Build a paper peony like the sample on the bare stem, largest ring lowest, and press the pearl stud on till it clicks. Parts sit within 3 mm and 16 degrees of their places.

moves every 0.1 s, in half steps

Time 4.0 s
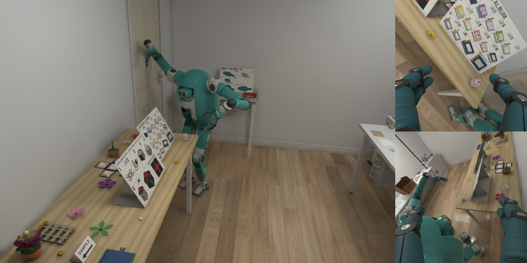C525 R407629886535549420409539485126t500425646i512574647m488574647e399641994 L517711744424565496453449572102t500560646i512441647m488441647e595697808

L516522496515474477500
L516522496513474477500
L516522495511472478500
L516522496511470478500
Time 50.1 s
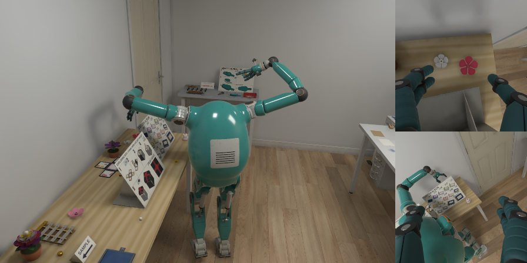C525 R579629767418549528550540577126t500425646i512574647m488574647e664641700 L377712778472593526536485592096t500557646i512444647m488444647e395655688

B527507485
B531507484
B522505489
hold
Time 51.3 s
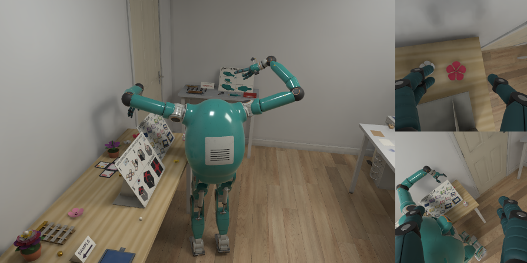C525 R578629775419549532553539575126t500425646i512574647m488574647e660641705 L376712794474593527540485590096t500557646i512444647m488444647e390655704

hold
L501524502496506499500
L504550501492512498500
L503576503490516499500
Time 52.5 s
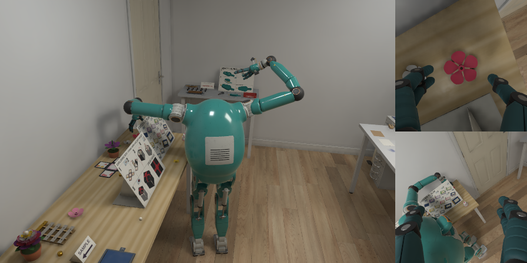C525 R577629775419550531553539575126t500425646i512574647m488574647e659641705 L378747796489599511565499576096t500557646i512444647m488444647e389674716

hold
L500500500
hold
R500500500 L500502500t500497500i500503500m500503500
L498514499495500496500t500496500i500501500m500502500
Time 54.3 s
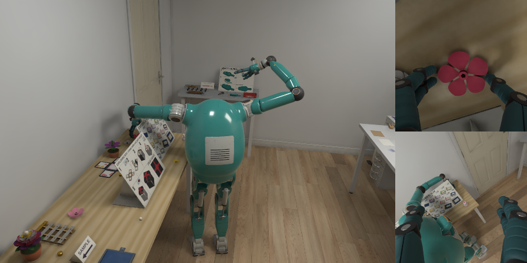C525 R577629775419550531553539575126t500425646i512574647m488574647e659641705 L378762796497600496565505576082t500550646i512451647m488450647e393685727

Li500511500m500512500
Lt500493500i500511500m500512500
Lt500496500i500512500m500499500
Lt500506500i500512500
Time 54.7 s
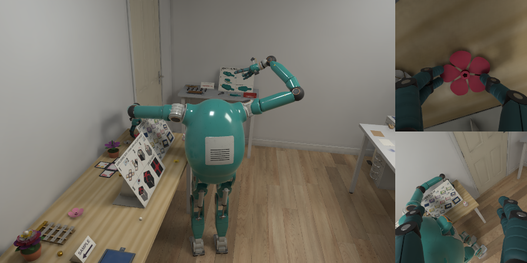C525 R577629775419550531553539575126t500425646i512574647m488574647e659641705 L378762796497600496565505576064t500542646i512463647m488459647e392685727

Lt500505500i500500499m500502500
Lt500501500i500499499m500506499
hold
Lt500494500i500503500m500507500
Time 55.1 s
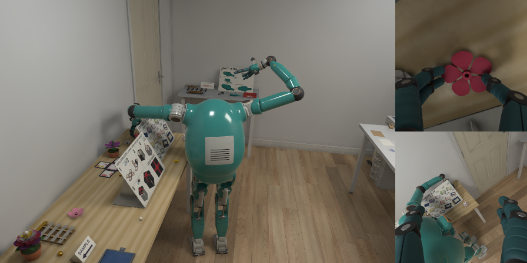C525 R577629775419550531553539575126t500425646i512574647m488574647e659641705 L378762796497600496565505576065t500545646i512464646m488462646e392685727

Lm500506500
hold
hold
L500486500
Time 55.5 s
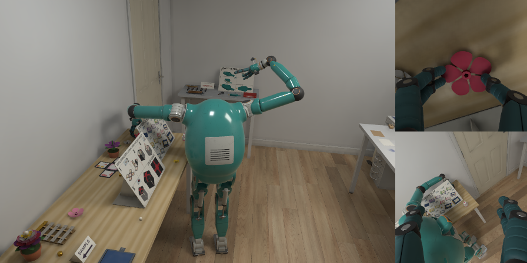C525 R577629775419550531553539575126t500425646i512574647m488574647e659641705 L378762795497600496565505576062t500544646i512465647m488464646e392685727

L499470496
L495460484503502503500
L491456466506502506500
L484452443515502513500
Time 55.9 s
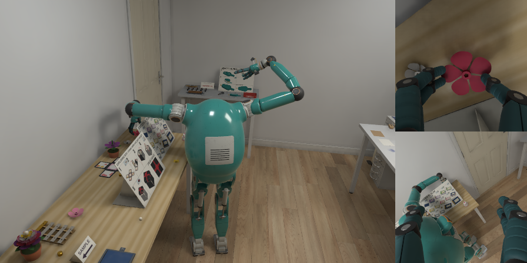C525 R577629775419550531553539575126t500425646i512574647m488574647e659641705 L376752790493600500566505575062t500544646i512465647m488464646e390679720

L480450423522502517500
L478450414523504520500
L479452412519504520500
L476454413510504516500
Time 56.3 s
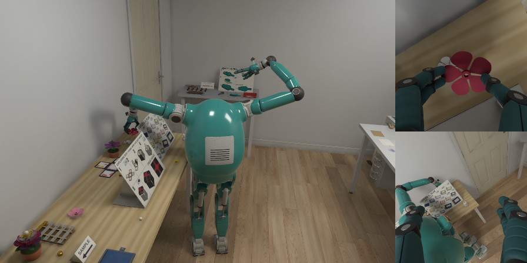C525 R577629775419549531553539575126t500425646i512574647m488574647e659641705 L371741772477596516568504574062t500544646i512465647m488465646e391654698

L471452416502502509500
L469452417494502505500e540420458
L467452417493502502500e539436460
L467454417493502502500
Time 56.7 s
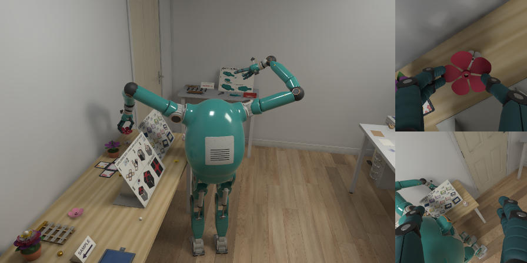C525 R577629775419550531553539575126t500425646i512574647m488574647e660641705 L364731753474595514569509572062t500544646i512465647m488464646e400634688

L465460414491502502500
L464466414487502494500
L460472413483502487500
L460482413481502480500
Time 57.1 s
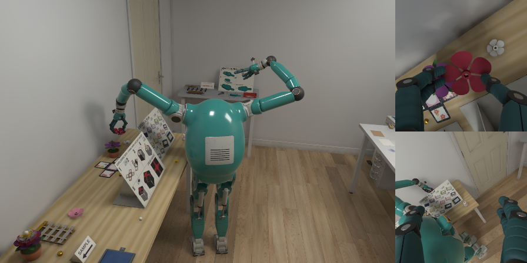C525 R578629775419549531553539575126t500425646i512574647m488574647e660641705 L356723733480598504570512570062t500544646i512465647m488464646e407627681

L460488413480504475500
L464498418485504474500
L468508426489502480500
L478512449493502489500
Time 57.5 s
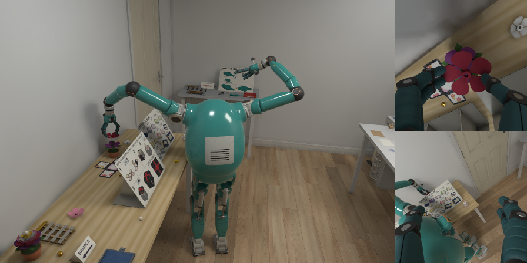C525 R577629775419549531553539575126t500425646i512574647m488574647e660641705 L349724715496600495573506568062t500544646i512465647m488464646e404630680

L491512476
L497510491498500499500
L499508498
hold
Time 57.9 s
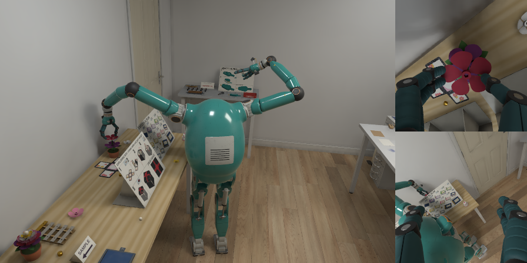C525 R577629775419550531553539575126t500425646i512574647m488574647e660641705 L348726714497600493573506568062t500544646i512465647m488464646e403632680

hold
L500500500
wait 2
L502502501
L503506503
L503508503
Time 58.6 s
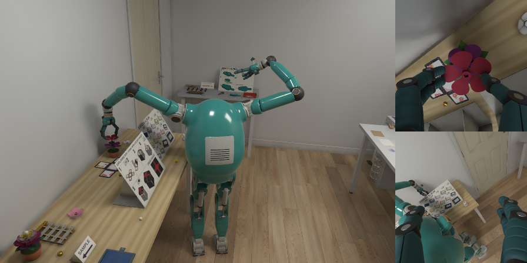C525 R577629775419550531553539575126t500425646i512574647m488574647e660641705 L348727714497600493573507568062t500544646i512465647m488464646e403632680

L502508501
L502508501
L502510501
L500512500
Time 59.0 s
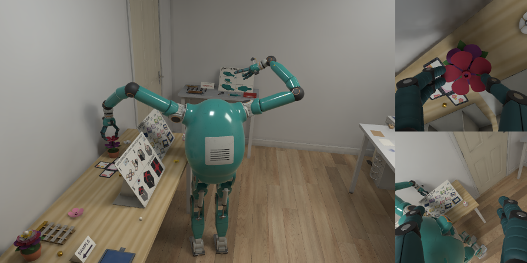C525 R577629775419550531553539575126t500425646i512574647m488574647e660641705 L349729714497600493573507568062t500544646i512465647m488464646e403632681

L498512499
L500510500
L500510500
L500510500
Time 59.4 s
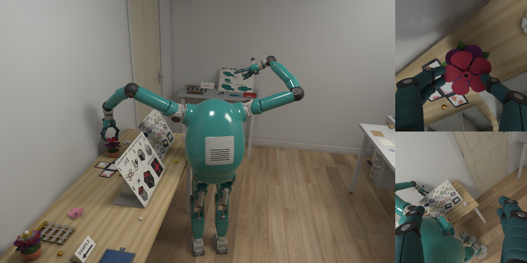C525 R577629775419550531553539575126t500425646i512574647m488574647e660641705 L349731714497600493573507568062t500544646i512465647m488464646e402633681

L500510500
L500510500
L500510500
L500510500
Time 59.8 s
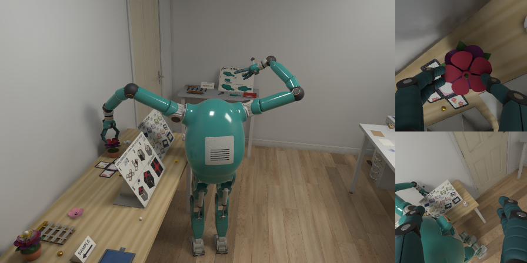C525 R577629775419550531553539575126t500425646i512574647m488574647e660641705 L348733714497600493573507568062t500544646i512465647m488464646e401634682

L500512500
L500512500
L500510500
L500510500
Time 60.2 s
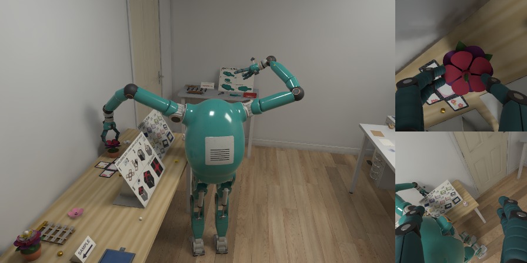C525 R577629775419550531553539575126t500425646i512574647m488574647e660641705 L348736714497600493573507568062t500544646i512465647m488464646e401635683

L500510500
L500510500
L500510500
L500510500
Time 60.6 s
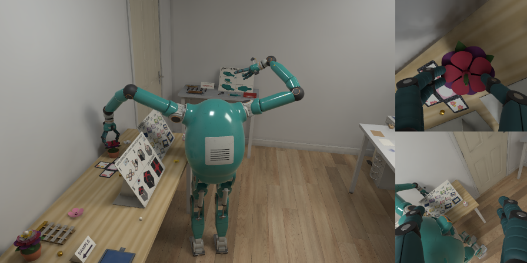C525 R577629775419550531553539575126t500425646i512574647m488574647e660641705 L348738714497600493573507568062t500544646i512465647m488464646e400636683

L500510500
L500500500
hold
hold
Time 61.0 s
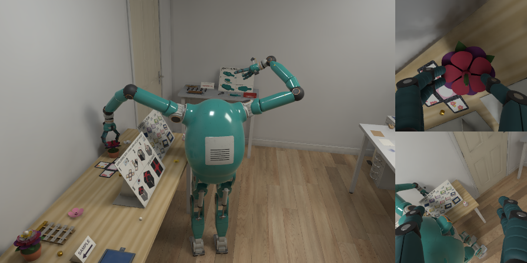C525 R577629775419550531553539575126t500425646i512574647m488574647e660641705 L348738714497600493573507568062t500544646i512465647m488464646e400636683

hold
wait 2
Lm500503500
L502500501t500499500i500497500m500498500
L503500503t500504500i500490500m500490500
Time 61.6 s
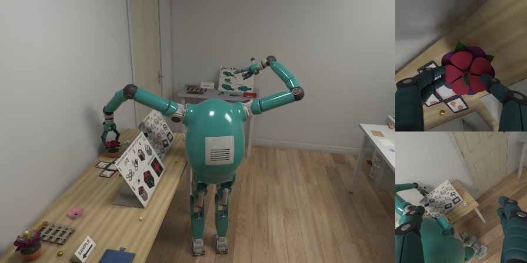C525 R577629775419550531553539575126t500425646i512574647m488574647e660641705 L349738714497600493573507568062t500544646i512465647m488464647e400636683

L503500503t500507500i500486500m500486500
Lt500508500i500487500m500486500
L502496501m500492500
L502474501i500497500m500497500
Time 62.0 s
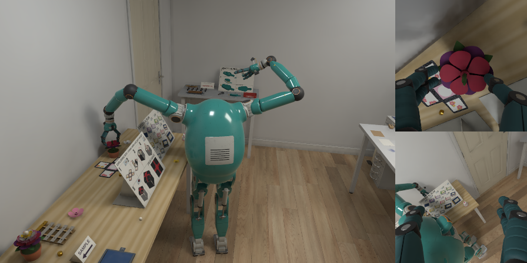C525 R577629775419550531553539575126t500425646i512574647m488574647e660641705 L349738715497600493573507568082t500550646i512451647m488450647e400636683

L501450502
L503440505503502505500m500501500
L508444509505504510500
L514454523507506517500
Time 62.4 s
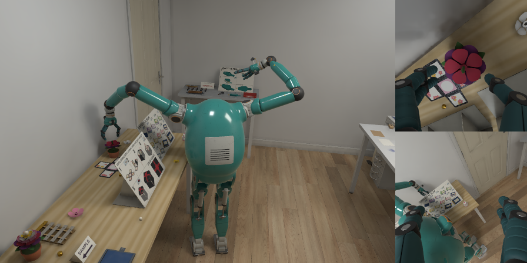C525 R577629775419550531553539575126t500425646i512574647m488574647e660641705 L350726716493600496574508567083t500551646i512450647m488450647e405629679

L524464539509508524500
L536472561510512522500
L543478578510514516500
L545484585509516511500
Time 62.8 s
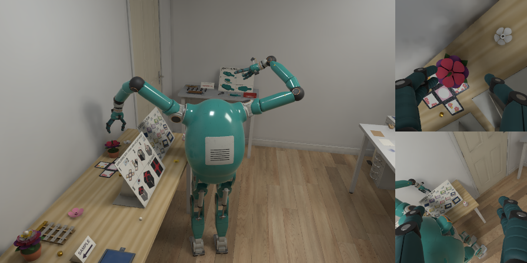C525 R578629775419550531553539575126t500425646i512574647m488574647e660641705 L357719729477597504578516561083t500551646i512450647m488451647e411622679

L545488585508516509500
L542494575508514507500
L536498561508510507500
L526498545508508507500
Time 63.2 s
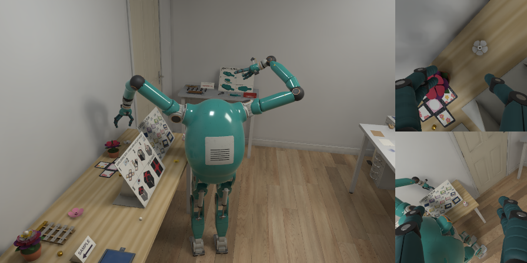C525 R577629775419550531553539575126t500425646i512574647m488574647e660641705 L366717746472595512583518554083t500551646i512450647m488451647e411621683

L517500532506506506500
L509500517e496504501
hold
hold
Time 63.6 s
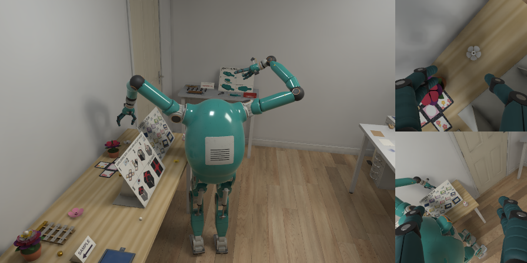C525 R577629775419550531553539575126t500425646i512574647m488574647e660641705 L368717751469594516583518552083t500551646i512450647m488451647e411622683

hold
B499500501
B492503507
B480509517
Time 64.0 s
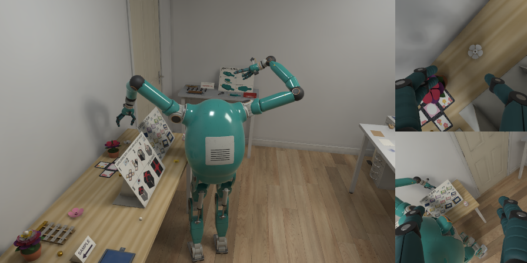C525 R576629775418550530552540576126t500425646i512574647m488574647e659641704 L367717747469594515583519553083t500551646i512450647m488451647e410622681

B466515529
B455518538
B449520542
B449520542
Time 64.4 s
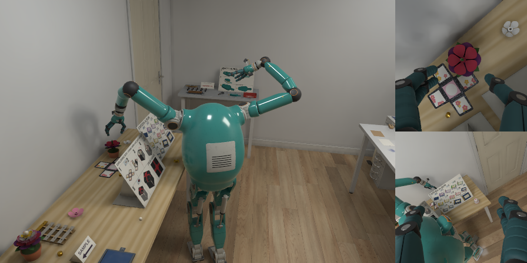C525 R562629757416550521543539581126t500425646i512574647m488574647e654641699 L358717705468594512576518563083t500551646i512450647m488451647e409622649

B454519539
B463515532
B475510521
B489505510
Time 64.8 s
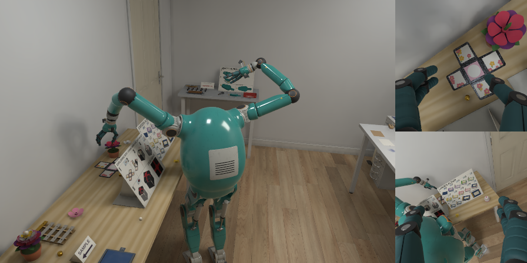C525 R553629743414550513536539585126t500425646i512574647m488574647e649641694 L354717674467594510570518569083t500551646i512450647m488451647e410622620

B494504507
B486509513
B473518524
B463525534
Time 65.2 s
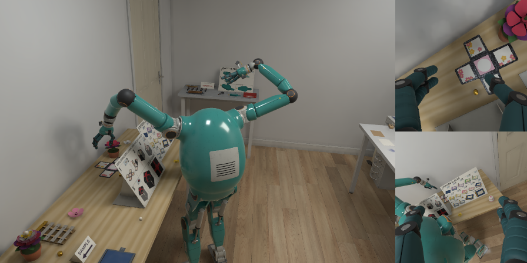C525 R547629738413549508531540586126t500425646i512574647m488574647e646641692 L352717658466594507566519572083t500551646i512450647m488451647e410622607

B456528540
B455528541
B458527538
B464523532
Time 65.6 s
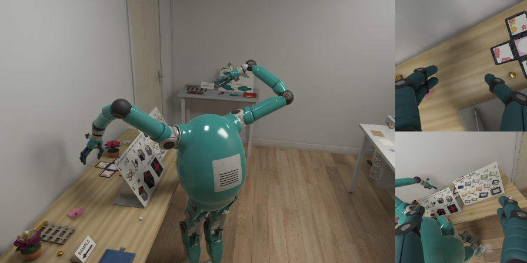C525 R533629716413550498520539590126t500425646i512574647m488574647e637641684 L349717613466594503557518580083t500551646i512450647m488451647e413622572

B474517524
B486509514
hold
hold
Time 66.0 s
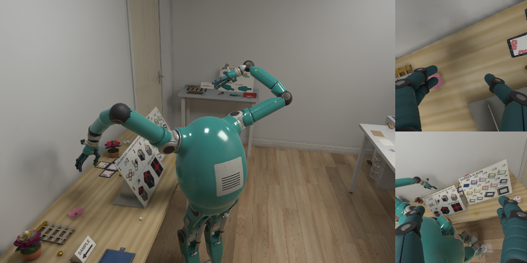C525 R530629710413550495517539590126t500425646i512574647m488574647e633641680 L350717601466594502554518582083t500551646i512450647m488451647e416622557

hold
hold
hold
hold
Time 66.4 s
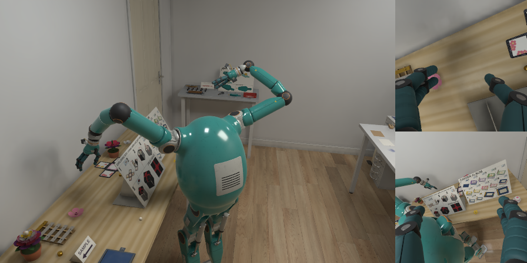C525 R530629710413550495517539590126t500425646i512574647m488574647e634641681 L349717601466594502554518582083t500551646i512450647m488451647e416622558

hold
hold
hold
hold
